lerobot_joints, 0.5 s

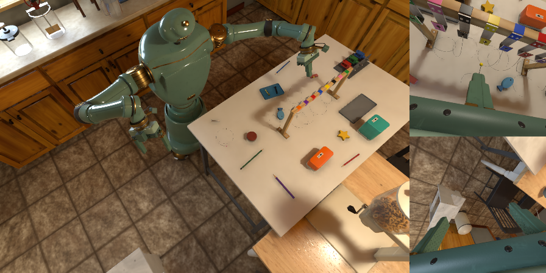R joints 135 70 -89 111 -126 115 -134, 511 -362 310, 48 -1 -87, 61 73 33, 110. L joints 77 73 -36 93 112 -111 -125, 561 499 215, 48 0 -88, 9 -99 5, 0. Torso joints 233. Base. Camera 979 -382 1153, -42 22 -88, 57 82 -6
{"right_j1.pos": 135.2, "right_j2.pos": 70.2, "right_j3.pos": -89.3, "right_j4.pos": 110.8, "right_j5.pos": -126.0, "right_j6.pos": 114.8, "right_j7.pos": -133.9, "right_grip.pos": 100, "left_j1.pos": 76.5, "left_j2.pos": 72.6, "left_j3.pos": -36.2, "left_j4.pos": 92.6, "left_j5.pos": 111.8, "left_j6.pos": -110.7, "left_j7.pos": -125.4, "left_grip.pos": 0, "t1.pos": 232.5, "forward.pos": 0.0, "left.pos": 0.0, "turn_left.pos": 0.0}

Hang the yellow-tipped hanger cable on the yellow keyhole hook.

{"right_j1.pos": 135.1, "right_j2.pos": 70.2, "right_j3.pos": -89.3, "right_j4.pos": 110.8, "right_j5.pos": -126.0, "right_j6.pos": 114.8, "right_j7.pos": -133.9, "right_grip.pos": 100, "left_j1.pos": 74.3, "left_j2.pos": 65.4, "left_j3.pos": -36.4, "left_j4.pos": 84.7, "left_j5.pos": 102.4, "left_j6.pos": -104.8, "left_j7.pos": -133.8, "left_grip.pos": 1, "t1.pos": 232.5, "forward.pos": -0.1, "left.pos": 0.2, "turn_left.pos": 0.0}
